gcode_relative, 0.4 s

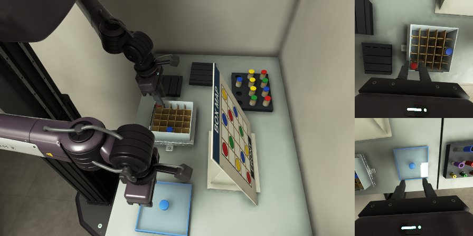R 276 -228 142, -1 0 -100, -1 -100 0, 46. L 246 108 88, 20 -1 -98, -3 -100 0, 25. Base. Camera 392 -420 708, -11 58 -80, 99 11 -5

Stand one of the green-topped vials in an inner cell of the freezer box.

T1 G91 G1 X-0.1 Y0.4 Z0.1
T2 G91 G1 X82.4 Y32.1 Z2.8 A0.0 B0.1 C-13.2 S32.5
